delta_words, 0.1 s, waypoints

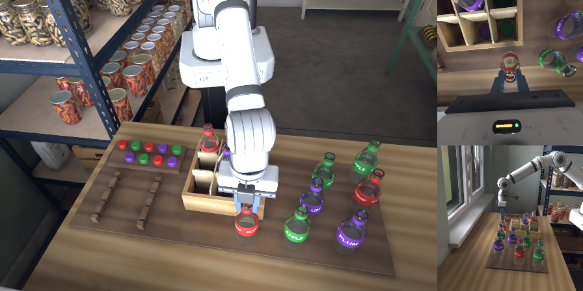R 32 549 335, 0 100 0, 98 0 -18, 24. Camera 702, -4 73 69, 100 5 0

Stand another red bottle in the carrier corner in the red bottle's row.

R left 2 up 61 away 2 tipaway 0 close 24
